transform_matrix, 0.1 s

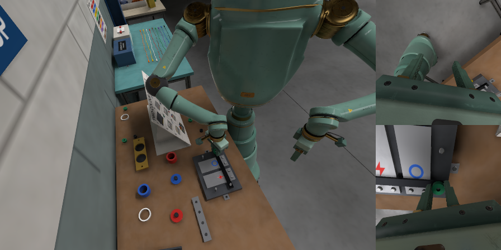R 334 -112 50, 0 0 -100, -68 -74 0, 26. L 337 225 142, -1 0 -100, 84 -54 0, 66. Base. Camera 802 -66 806, -61 -23 -76, -24 97 -10
right matrix: 0.735 -0.678 0.000 0.334 -0.678 -0.735 -0.002 -0.112 0.002 0.002 -1.000 0.050; gripper: 0.026
left matrix: 0.538 0.843 -0.005 0.337 0.843 -0.538 -0.001 0.225 -0.004 -0.004 -1.000 0.142; gripper: 0.066
base: 0.000 0.000 0.000

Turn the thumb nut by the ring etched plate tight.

right matrix: 0.705 -0.709 0.000 0.334 -0.709 -0.705 -0.002 -0.112 0.001 0.002 -1.000 0.050; gripper: 0.000
